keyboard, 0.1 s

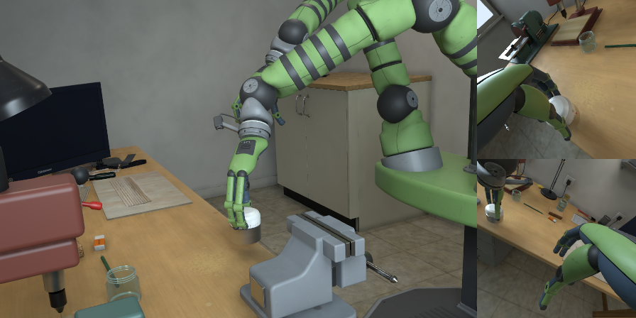R 52 203 1216, -1 100 -10, -90 -5 -42, 88, tips 15 -11 143, 23 92 144, 6 92 144. L -11 332 887, -1 100 1, 26 -1 97, 62, tips 14 -4 146, 23 -80 144, 6 -80 144. Camera 413, -2 24 97, 100 7 0

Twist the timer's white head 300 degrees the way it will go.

R> a6 r1 s9 k3 q1 j1 L> a1 r11 i1 q4 j1 x15
